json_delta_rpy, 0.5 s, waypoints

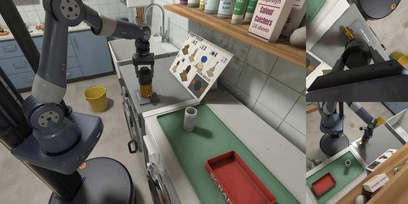R 311 433 996, 0 0 -100, -97 -23 0, 71. Base. Camera 583 -300 1448, -23 73 -64, 96 27 -4

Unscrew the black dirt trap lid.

{"arm": {"position": {"x": 0.4, "y": 0.0, "z": 0.7}, "rotation": {"roll": -0.4, "pitch": 0.4, "yaw": 67.9}, "grip": 0.56}, "base": {"forward": 0.1, "left": 0.1, "turn_left": 0.0}}
